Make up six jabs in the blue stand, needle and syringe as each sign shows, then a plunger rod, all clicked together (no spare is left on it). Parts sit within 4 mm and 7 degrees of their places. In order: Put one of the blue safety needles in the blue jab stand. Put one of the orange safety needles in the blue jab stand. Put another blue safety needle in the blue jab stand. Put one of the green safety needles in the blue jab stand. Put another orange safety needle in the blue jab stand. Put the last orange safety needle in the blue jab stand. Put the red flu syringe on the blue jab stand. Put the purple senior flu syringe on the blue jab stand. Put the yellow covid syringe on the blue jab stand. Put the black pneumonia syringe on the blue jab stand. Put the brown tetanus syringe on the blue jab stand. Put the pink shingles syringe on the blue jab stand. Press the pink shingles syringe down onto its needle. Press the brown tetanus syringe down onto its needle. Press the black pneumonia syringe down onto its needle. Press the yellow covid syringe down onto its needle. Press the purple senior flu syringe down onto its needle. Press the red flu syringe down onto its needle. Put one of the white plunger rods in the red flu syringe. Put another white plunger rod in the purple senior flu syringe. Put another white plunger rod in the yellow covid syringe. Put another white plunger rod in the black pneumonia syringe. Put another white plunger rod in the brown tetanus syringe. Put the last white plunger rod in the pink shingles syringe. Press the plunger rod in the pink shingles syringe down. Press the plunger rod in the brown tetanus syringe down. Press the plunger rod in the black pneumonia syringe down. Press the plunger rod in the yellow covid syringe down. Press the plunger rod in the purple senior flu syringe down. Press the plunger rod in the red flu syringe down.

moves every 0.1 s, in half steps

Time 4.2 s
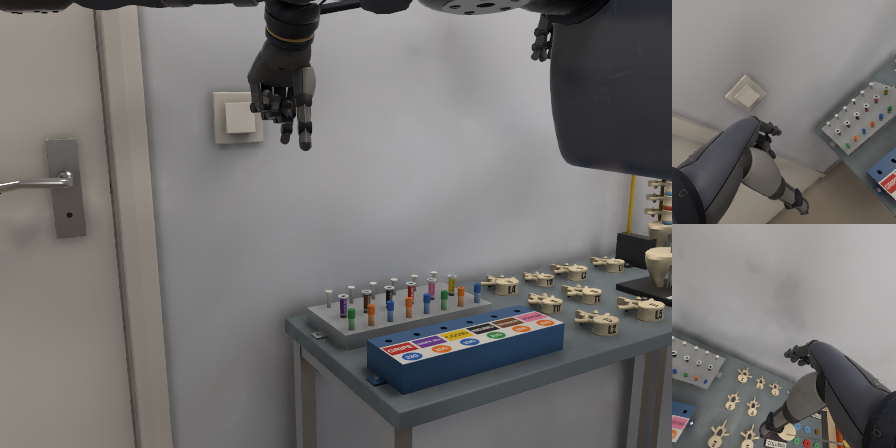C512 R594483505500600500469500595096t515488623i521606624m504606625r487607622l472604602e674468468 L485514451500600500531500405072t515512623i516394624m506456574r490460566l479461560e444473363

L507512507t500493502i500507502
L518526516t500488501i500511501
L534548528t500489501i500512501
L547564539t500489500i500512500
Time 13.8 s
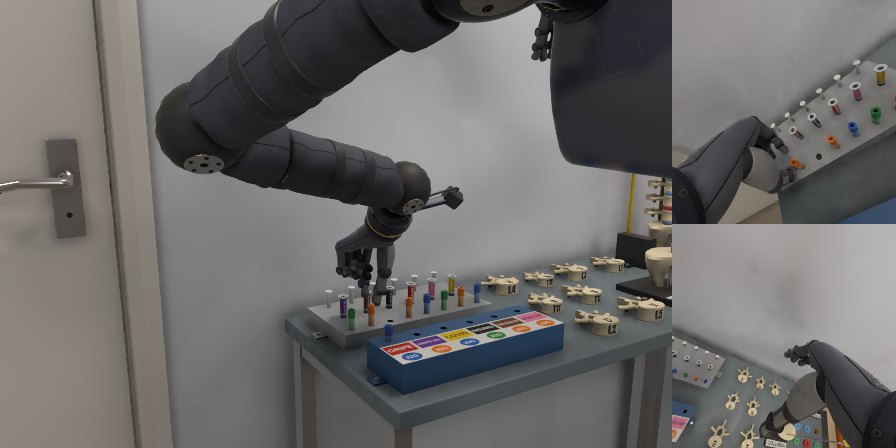C512 R594483504500600500469500595096t515488623i521606624m504606625r487607622l472604602e674468468 L513579477497600505546506411010t515471624i515435626m507457574r490460566l479461560e465508404

hold
hold
L500510500
L500522500
L500528500
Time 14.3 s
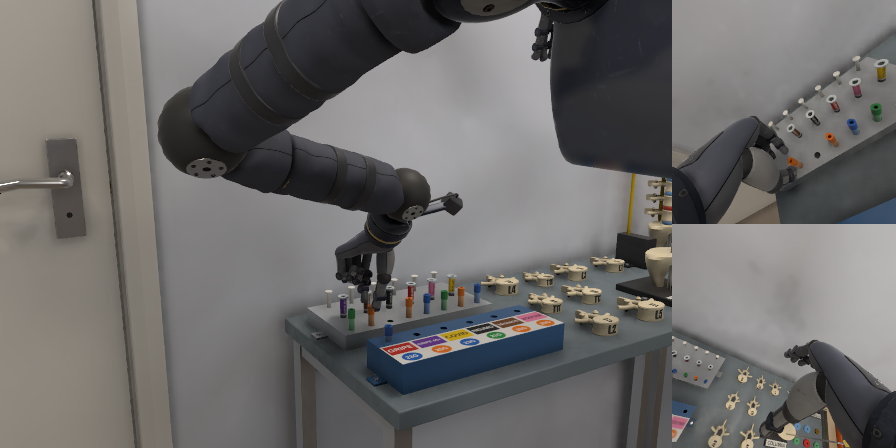C512 R594483504500600500469500595096t515488623i521606624m504606625r487607622l472604602e674468468 L513582477497600505546506411010t515471624i515435626m507457574r490460566l479461560e466509404

L500524500t500496500i501506499
L500516500i501507499
Lt500496500
Lt500496500i500504500
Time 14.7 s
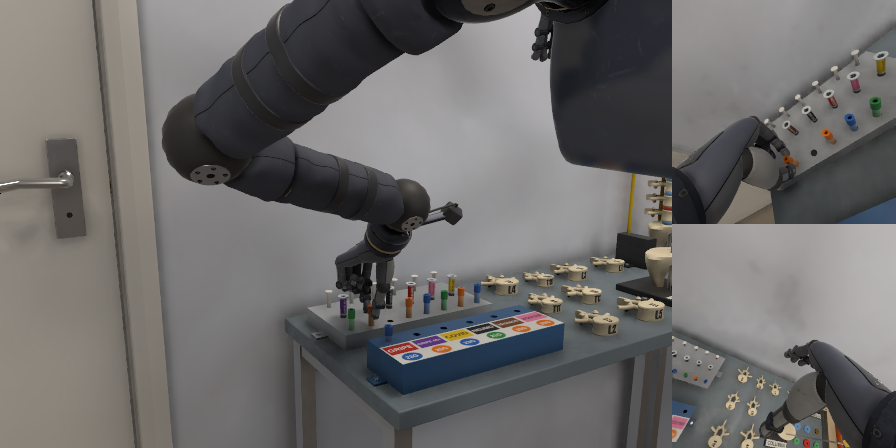C512 R594483504500600500469500595096t515488623i521606624m504606625r487607622l472604602e674468468 L513585477497600505546506411003t515467624i516441625m507457574r490460566l479461560e467511403

Lt500496500i500503500
Lt500496500i500502500
Lt500497499i500503499r500500499
Lt500496498i500504498m500500497r500500497l500500497
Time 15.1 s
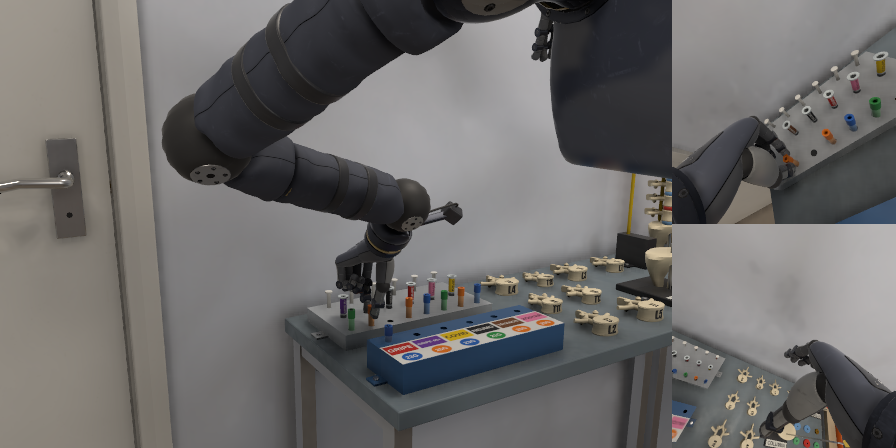C512 R594483504500600500469500595096t515488623i521606624m504606625r487607622l472604602e674468468 L513585477497600505546506411001t515465625i516442625m507457574r490460566l479461560e467511403

Lt500494498i501507498
Lm500500497r500500497
Lm500500497r500500497l501500498
L500498500t501495499i501504499m500500497l500499498
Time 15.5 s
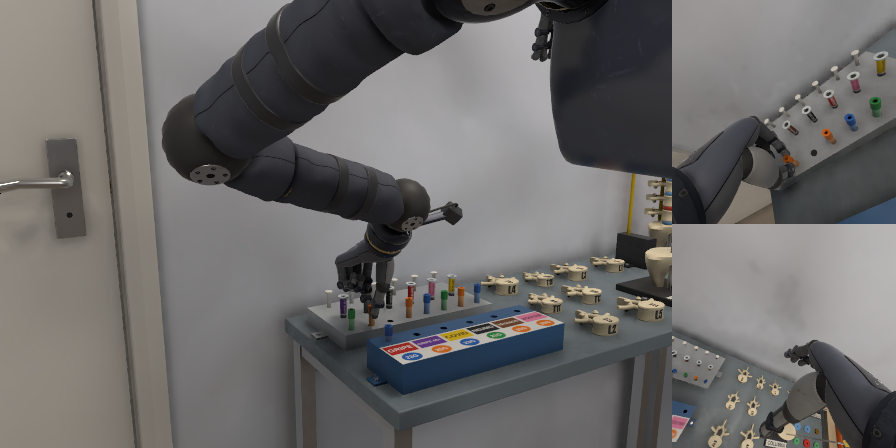C512 R594483504500600500469500595096t515488623i521606624m504606625r487607622l472604602e674468468 L513585477497600505546506411001t515465624i516443625m507456570r490460562l479461556e467511403

L500486500r500499498
L501468498
L505442496e485470505
L508426491
